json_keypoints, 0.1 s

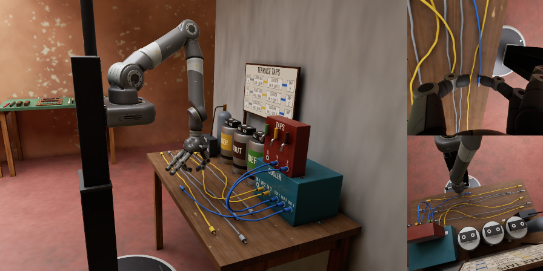R 354 -38 133, -7 -6 -100, -100 -2 8, 18, tips 0 -22 158, 30 123 158, 0 20 160, -30 125 157. Base. Camera -150 -1258 696, 40 87 -28, 91 -41 2
{"arm": {"points": [363.2, -30.2, 252.2, 373.5, -37.3, 131.3, 335.2, -38.2, 134.2], "thumb": [0.0, -22.0, 157.7], "index": [30.3, 123.4, 158.2], "middle": [0.0, 19.8, 159.9], "ring": [-30.3, 124.6, 157.0]}, "base": [0.0, 0.0, 0.000]}

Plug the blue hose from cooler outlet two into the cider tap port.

{"arm": {"points": [349.6, -27.9, 241.0, 358.2, -20.4, 120.0, 319.9, -22.0, 123.4], "thumb": [0.0, -22.2, 158.0], "index": [30.3, 125.2, 157.2], "middle": [0.0, 20.1, 159.7], "ring": [-30.3, 125.2, 157.1]}, "base": [0.1, 0.0, 0.000]}
